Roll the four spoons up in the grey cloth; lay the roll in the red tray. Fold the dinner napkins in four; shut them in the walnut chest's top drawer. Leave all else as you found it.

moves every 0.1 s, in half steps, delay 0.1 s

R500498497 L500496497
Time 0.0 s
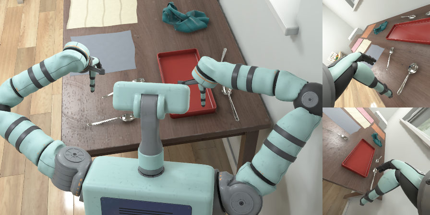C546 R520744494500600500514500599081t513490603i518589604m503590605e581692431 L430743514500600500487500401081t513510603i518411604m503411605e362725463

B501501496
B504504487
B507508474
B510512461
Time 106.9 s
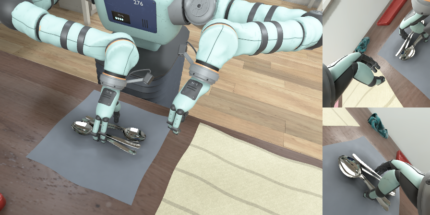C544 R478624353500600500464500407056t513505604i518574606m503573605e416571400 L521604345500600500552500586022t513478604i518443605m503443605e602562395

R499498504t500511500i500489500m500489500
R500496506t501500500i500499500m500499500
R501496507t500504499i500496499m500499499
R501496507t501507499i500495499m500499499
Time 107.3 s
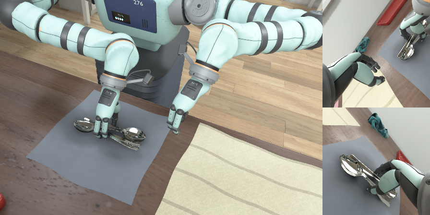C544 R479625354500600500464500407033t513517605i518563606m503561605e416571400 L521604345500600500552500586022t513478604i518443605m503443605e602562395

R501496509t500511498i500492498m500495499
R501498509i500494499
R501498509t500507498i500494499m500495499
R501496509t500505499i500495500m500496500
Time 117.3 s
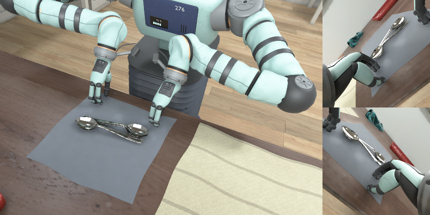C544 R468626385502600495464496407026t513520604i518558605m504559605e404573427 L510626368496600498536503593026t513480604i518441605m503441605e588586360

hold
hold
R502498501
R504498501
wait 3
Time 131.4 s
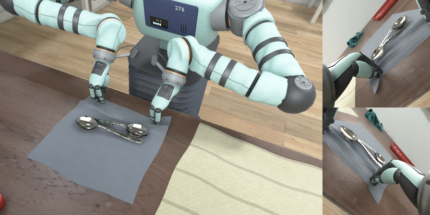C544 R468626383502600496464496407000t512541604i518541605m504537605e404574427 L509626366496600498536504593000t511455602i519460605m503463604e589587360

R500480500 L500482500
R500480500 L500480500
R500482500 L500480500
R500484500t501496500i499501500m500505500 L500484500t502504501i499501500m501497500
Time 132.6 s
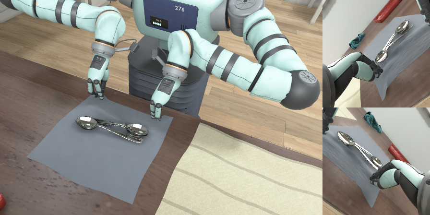C544 R468621382502600495464496407000t512538603i519543606m503539605e404570427 L509621365496600498536504593000t512459601i520458606m503462604e588583359

R499498502t499494501i501505501m499508502 L504498501t498510502i501494502m498490503
R497498501502500501500t499479501i501518502m498521503 L506498500t497525503i501481503m498477504
R497498501t499470501i502527502m499526502 L508498501501498498500t497534501i501471502m498470503
R497498503502500501500t500475500i500519500m500520500 L509498499501498496500t499527500i500476501m500478500
R494498504504500501500i498514498m502514498 L512498498501500496500t501516499i499483498m502487498
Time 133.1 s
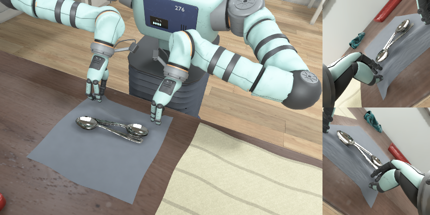C544 R467621382502600496464497407023t511522604i520558608m501557607e404570428 L510621365496600498536503593022t510478604i521444608m501442607e589583359

R495498502t501494500i498506498 L512498498t502506500i498491498
R495498502502500501500t501498500 L512498498501500496500
R495500502504500501500i499501499 L512498498t501500501i498498499
R497502503t501501500i499499499 L510502497501500498500i499500499
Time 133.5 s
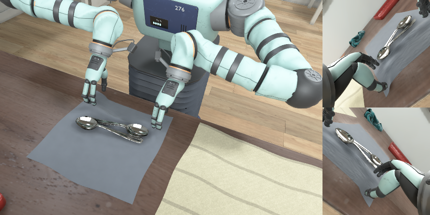C544 R466621382501600498464499407051t512507604i519571606m503570605e403569428 L513622364499600499536501593051t511493603i520429607m503430606e591582360

R497506503 L509506499501500498500
R499512502 L506510500
R501516503 L501514503t501499501i499501499
R501514503 L499514502
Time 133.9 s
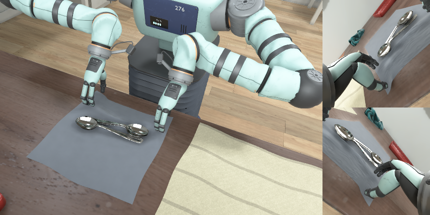C544 R465623383500600500464500407050t512508604i518570605m503571605e403571429 L515624364500600500536500593051t512493604i519429606m503429605e593583360

R501508503 L501510503
R501502503
hold
hold
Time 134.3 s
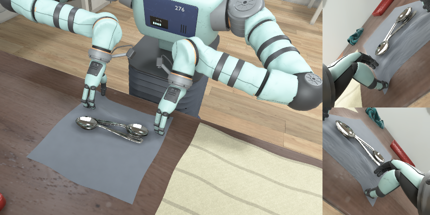C544 R465626383500600500464500407050t512508604i518570605m503571605e403573429 L515626364500600500536500593050t512492605i518430605m503429605e594585361

hold
R499500502 L499500502
R501502503
R502502501 L501500503m501500500
hold
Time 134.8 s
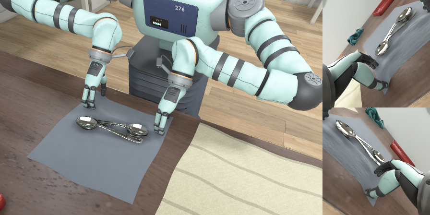C544 R465626383500600499464500407050t512508604i518570605m503571605e403573429 L515626364500600500536500593050t512492605i518430605m503429605e594585361

Rm501500500 L499502502t500500499
R501502503
hold
Rt501500501m501500501 Lt501500500i500499500
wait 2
R500502500t500504500i500494500m500495500 Lt500494500i500505500m500505500
L501502498
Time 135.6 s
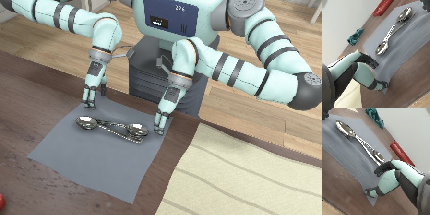C544 R465626383500600500464500407049t512509605i518570605m504570605e403573429 L515626364500600500536500593050t512492604i518430605m504430605e593585361

R498502499 Li500505500
R499502497t500504500i500495500m499495500 L499500497t500495500i500505500m500505500
R499502497t500505500i500495500 L499502497i500505500
R499500497m500496500 L499502497t500496500i500505500m500504500
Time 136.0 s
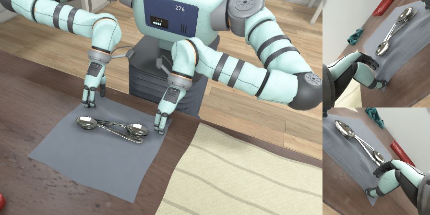C544 R465626382501600500464500407042t512510605i518563605m503565605e403573429 L514626363500600500536500593039t512487604i518435605m504435605e594585361

R499502497i500496500m500496500 Lt500496500i500505500m500504500
Rt501505500i500496500m500496500 L500502500i500505500m500504500
R498502499i500496500m500496500 L498502499t500496500i500505500m500504500
R499502497t501505500i500496500m500496500 L499504497t500496500i500505500m500504500
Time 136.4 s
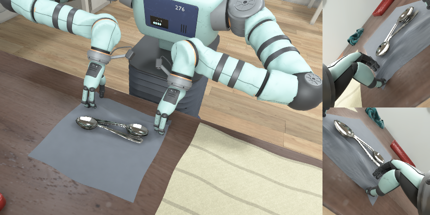C544 R464626381501600500464500407035t512513605i518559605m503560605e403573429 L514626362500600500536500593032t512484604i518439605m504440605e594585361

R499502497t500506500i500495500m500496500 L499504497i500505500m500504500
R499502497i500495500m500496500 Lt500496500i500505500m500504500
R499502497t500506500i500495500m500496500 L498502499t500496500i500505500m500504500
R499502497t500507500i500495500m500496501 L499502497t501496500i500505500m500504500
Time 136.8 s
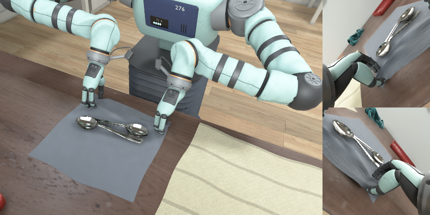C544 R464626381501600500464500407027t512516605i518555605m503555605e402573429 L514626362500600500536500593024t512481604i518443605m504445605e594585361

R499502497t501507500i500494500m500496501 Lt501496500i500505500m500504500
Rt501508500i500494500m500495500 L501502498t500496500i500505500m500504500
R501502498t500508500i500494500m500494500 L499502497t500496500i500506500m500504500
R499502497t500508499i500493499m500494499 Lt500496500i500506500m500504500
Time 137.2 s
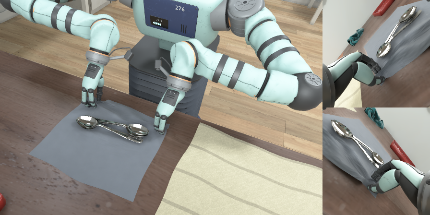C544 R464626380501600500464500407015t513522605i518549606m503550606e402573429 L514626361500600500536500593016t513477604i518448606m504449605e594585361

Rt500508499i500493499m500494499 L500504500t500495500i500506500m499504500
R499502497t500508499i500494499m500495500 L499504497t500495500i500507499m499504500
Ri500495499m500495500 Lt500495500i500501499m500505500
R500502500t501506500i500495499m500495500 L501502503t500495500m500505500
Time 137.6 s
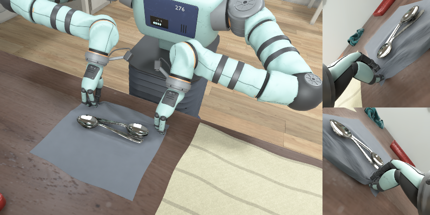C544 R463626379501600500464500407003t512529605i518544606m503544605e402573429 L513626360500600500536501593006t513473605i518454606m503454605e594585361

Rt501501500i499495499m500495500 L501502503t500494500i500499500m500505500
R499504502t501504499i499498499m500499499 Lt500494500m500506500
Rt501510497i499494498m500497498 Lt500497499i500501500m500502499
Rt501514496i499492497m501496498 Lt500491497i500505498m501504498
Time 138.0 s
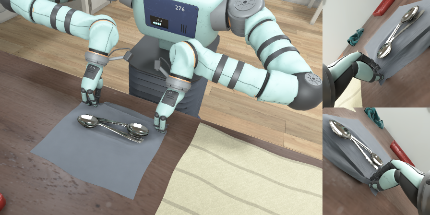C544 R463626379500600500465500407000t512529605i518542606m503541606e402573429 L513626360500600500536500593003t513471606i518453606m503457607e594585361

Lt501486495i499508497m501506497
L500502500
hold
R501502503t501514496
hold
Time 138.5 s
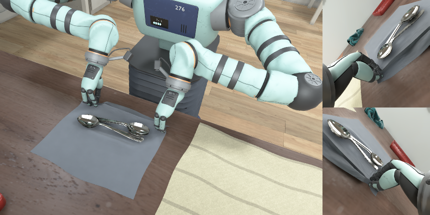C544 R463626379500600500464500407000t512529605i518542605m504541606e402573429 L513626360500600500536500593000t513468604i517455605m504459605e594585361

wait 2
R500500500502502501500t502518494i498489496m500494497 L500498500t501485494i500509497m500505497
R500496500t502520493i498488495m500493497 L500496500503500499500t501483493i500510496m500506497
R498492499504500500500t502521492m500493496 L500490500t501483493
R497486497505500498500 L500484500504500500500
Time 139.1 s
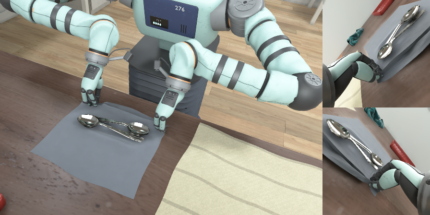C544 R463626379500600501464501407000t512529605i517542605m504541606e403573428 L513626360500600501536499593000t514467604i518456605m503460605e593585361

R497482497505500498500 L501480498505500498500i498509496
R497482497507500499500 L499480497508500497500
R496482494510500497500 L498482495508500497500
R495484491510500496500 L497484492510500497500
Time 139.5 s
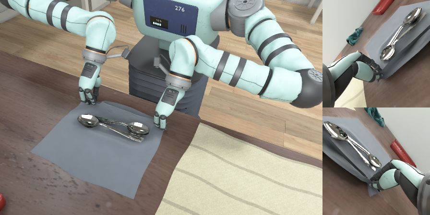C544 R463623378502600505464506407000t512529605i516541605m505541606e403570429 L513623359502600505536494593000t514467604i518456605m503461605e593582360

R496486490510500496500 L497486490510500496500
R496486490510500496500 L497486490510500496500
R494486489510500496500 L497486492510500496500
R493486491510500497500 L497486492510500496500
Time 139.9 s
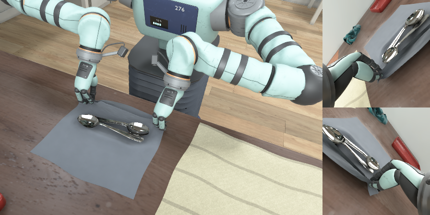C544 R462620375505599514464515408000t512529605i516541605m505541606e403568428 L512620357505599513535486593000t514467604i518456605m503461605e592579360

R496490494507500499500 L498490495508500497500
R499492497505500498500 L499492497505500498500
hold
hold
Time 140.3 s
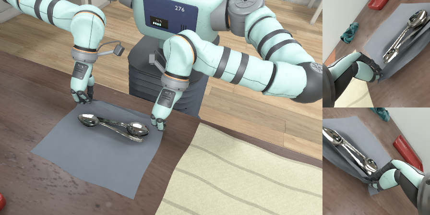C544 R461618374507598520465521409000t512529605i516541605m505541606e403567428 L512618356508598519535479591000t514467604i518456605m503461605e591577359

hold
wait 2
R500496500 L500496500502500501500
R499494497503500499500 L499494497
R498490495505500498500 L498490495505500498500
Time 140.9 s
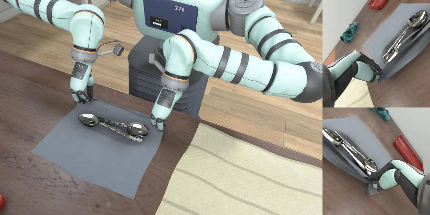C544 R461618373507598520465521409000t512529605i516541605m505541606e403567428 L512618355507598520535479591000t514467604i518456605m503461605e591577359

R497488492508500497500 L497488492508500497500
R495486491508500497500 L496486490508500497500
R495486491508500497500 L494484489507500499500
R495486491508500497500 L494484489507500499500
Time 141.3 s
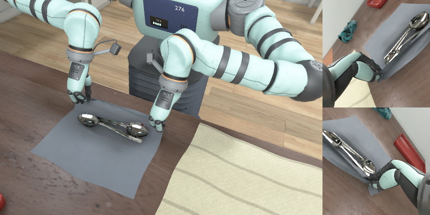C544 R460616372510596525465527410000t512529605i516541605m505541606e404565427 L511616353509596525534473590000t514467604i518456605m503461605e589575359

R495486491508500497500 L496486490508500497500
R496486490508500497500 L496488490508500497500
R494490489508500497500 L494490489508500497500
R492492488510500497500 L494492487508500497500
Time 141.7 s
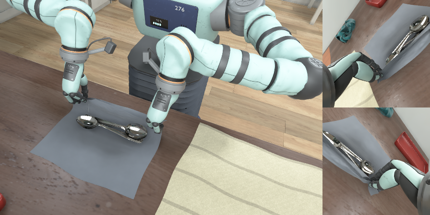C544 R459614369512594531466534412000t512529605i516541605m505541606e405564426 L510613351511594531534467588000t514466604i518456605m503461605e587574358

R493494486510500497500 L495494485508500497500
R495496485508500497500 L493496484510500497500
R495498485508500497500 L493498484510500497500
R493498486508500497500 L495498485508500497500
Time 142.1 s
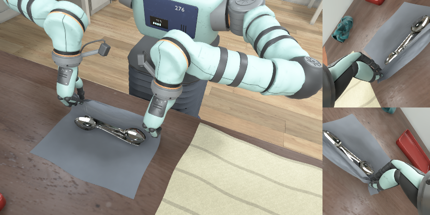C544 R457613366515591538467541415000t512529605i516541605m505541606e407564424 L508613347514592538533460586000t514466604i518456605m503461605e584573357

R493496486510500497500 L495496485508500497500
R493496486510500497500 L493496486508500497500
R493496486508500497500 L493496484508500497500
R494496487508500497500 L495496485508500497500
